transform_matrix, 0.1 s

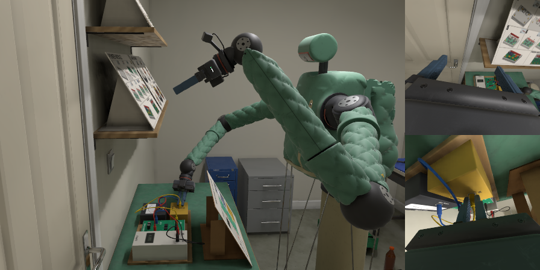R 665 -247 83, 33 62 -71, -89 46 -1, 12. L 767 338 723, 78 -37 -50, -40 -91 4, 110. Base. Camera 957 1260 793, -25 -94 -22, -97 26 0
right matrix: -0.319 -0.890 0.326 0.665 -0.636 0.456 0.622 -0.247 -0.703 -0.009 -0.712 0.083; gripper: 0.012
left matrix: 0.476 -0.403 0.781 0.767 -0.170 -0.914 -0.368 0.338 0.863 0.042 -0.504 0.723; gripper: 0.110
base: 0.000 0.000 0.000

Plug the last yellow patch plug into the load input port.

right matrix: -0.320 -0.890 0.325 0.665 -0.636 0.456 0.623 -0.247 -0.702 -0.008 -0.712 0.084; gripper: 0.030
left matrix: 0.477 -0.403 0.781 0.767 -0.170 -0.914 -0.368 0.338 0.862 0.043 -0.505 0.723
